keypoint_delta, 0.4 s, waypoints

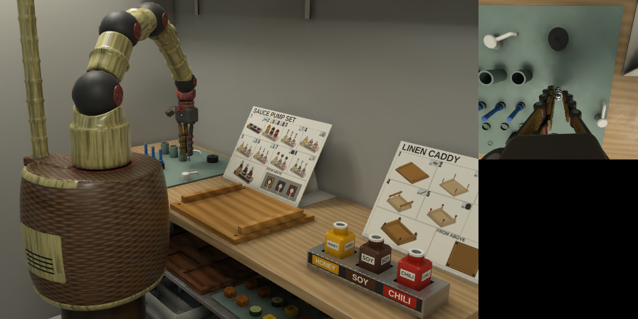R -208 585 2165, 0 100 0, 67 0 -74, 17. Base. Camera 664, 0 28 96, 100 0 0

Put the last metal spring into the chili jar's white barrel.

R576477373504500494495499501 B500500500
